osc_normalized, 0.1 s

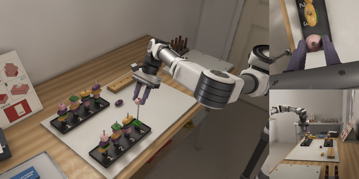R 652 178 1002, 9 42 -90, 98 -21 0, 30. Base. Camera 304 924 1643, 36 -73 -58, -88 -47 5

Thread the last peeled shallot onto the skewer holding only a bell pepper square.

[-0.001, -0.001, -0.042, 0.000, 0.000, 0.000, 0.49, 0.000, 0.000, 0.000]
